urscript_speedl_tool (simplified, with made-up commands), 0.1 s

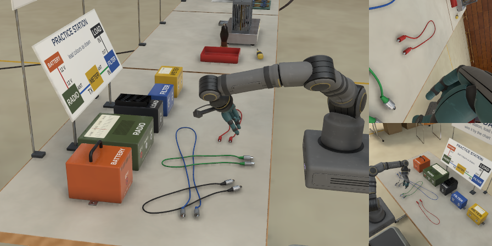R 176 698 1523, 45 89 -10, 23 -1 97, 17, tips 13 18 105, 13 60 105, 5 37 62. Base. Camera 821, 0 41 91, 100 -1 0

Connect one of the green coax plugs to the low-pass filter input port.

speedl(in_tool([0.055, -0.017, 0.076, -0.25, -0.59, -0.27]), a=5)
rq_move(201)
set_thumb([0.000, 0.000, 0.000])
set_index([0.000, 0.000, 0.000])
set_middle([0.000, 0.000, 0.000])
set_base([0.000, 0.000, 0.00])
